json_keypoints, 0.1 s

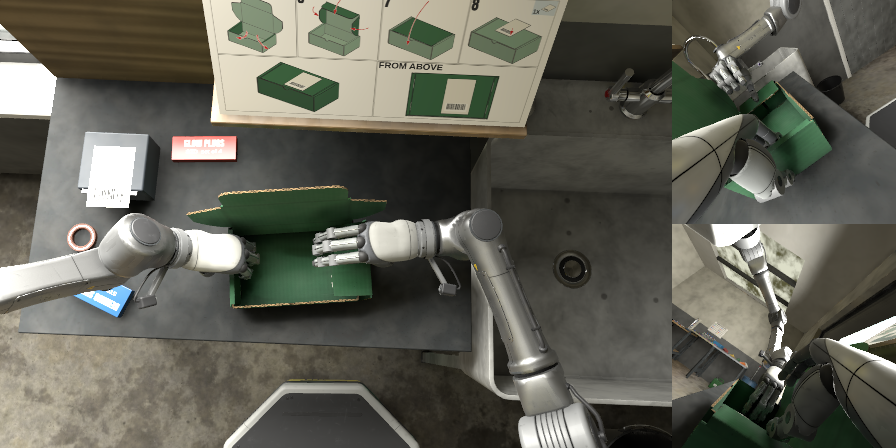R 521 -22 112, -7 82 -57, -5 57 82, 54, tips 12 11 135, 25 82 135, 6 82 135, -11 83 131. L 515 156 23, 1 -7 -100, -5 100 -7, 3, tips 17 -42 132, 29 -61 135, 6 -61 134, -11 -61 131. Base. Camera 381 -25 1079, 20 0 -98, 1 -100 1
{"right": {"points": [529.7, -120.2, 180.5, 522.8, -43.5, 81.3, 519.4, -0.9, 142.3], "thumb": [12.1, 11.3, 134.6], "index": [24.9, 82.1, 135.3], "middle": [6.1, 81.9, 135.2], "ring": [-11.3, 83.3, 131.4]}, "left": {"points": [514.4, 163.9, 142.4, 514.6, 167.1, 21.9, 515.7, 144.4, 23.5], "thumb": [17.3, -42.0, 132.1], "index": [28.6, -60.8, 134.8], "middle": [6.1, -61.2, 134.1], "ring": [-11.4, -61.2, 130.7]}, "base": [0.0, 0.0, 0.000]}

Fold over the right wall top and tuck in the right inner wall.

{"right": {"points": [531.9, -122.5, 183.8, 525.2, -50.8, 78.3, 521.2, 0.0, 149.1], "thumb": [10.9, 3.0, 134.2], "index": [24.9, 86.8, 135.3], "middle": [6.1, 86.6, 135.2], "ring": [-11.3, 86.9, 131.4]}, "left": {"points": [513.8, 164.1, 134.6, 513.6, 166.0, 14.2, 514.6, 146.1, 15.6], "thumb": [21.3, -75.8, 114.8], "index": [21.6, -40.9, 125.7], "middle": [5.7, -51.9, 129.8], "ring": [-11.3, -56.7, 129.3]}}
